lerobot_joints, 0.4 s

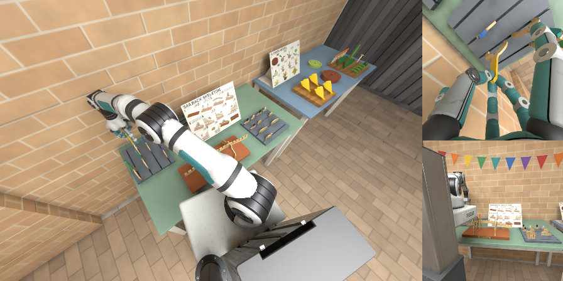R joints -32 65 45 0 70 -71, 682 388 210, 0 0 -100, -23 97 0, 3, tips 0 -9 147, 90 -29 145, 6 8 147, -6 7 147, -89 -29 145. Torso joints 759. Base. Camera 8 160 913, 51 -23 -83, -41 -91 0
{"j1.pos": -31.8, "j2.pos": 64.5, "j3.pos": 45.1, "j4.pos": 0.3, "j5.pos": 70.1, "j6.pos": -71.4, "grip.pos": 2, "thumb_x.pos": 0.0, "thumb_y.pos": -9.3, "thumb_z.pos": 146.6, "index_x.pos": 89.7, "index_y.pos": -29.1, "index_z.pos": 144.6, "middle_x.pos": 6.2, "middle_y.pos": 7.6, "middle_z.pos": 147.4, "ring_x.pos": -5.6, "ring_y.pos": 7.2, "ring_z.pos": 147.1, "little_x.pos": -89.5, "little_y.pos": -29.2, "little_z.pos": 144.6, "t1.pos": 758.7, "forward.pos": 0.0, "left.pos": 0.0, "turn_left.pos": 0.0}

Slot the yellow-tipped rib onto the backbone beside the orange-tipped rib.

{"j1.pos": -31.8, "j2.pos": 60.3, "j3.pos": 48.2, "j4.pos": 0.3, "j5.pos": 71.2, "j6.pos": -71.3, "grip.pos": 0, "thumb_x.pos": 0.0, "thumb_y.pos": 4.8, "thumb_z.pos": 137.9, "index_x.pos": 89.4, "index_y.pos": -28.9, "index_z.pos": 144.7, "middle_x.pos": -1.8, "middle_y.pos": -1.4, "middle_z.pos": 140.3, "ring_x.pos": 5.4, "ring_y.pos": -5.8, "ring_z.pos": 136.1, "little_x.pos": -89.3, "little_y.pos": -29.0, "little_z.pos": 144.7, "t1.pos": 758.8, "forward.pos": -0.2, "left.pos": -0.1, "turn_left.pos": 0.0}
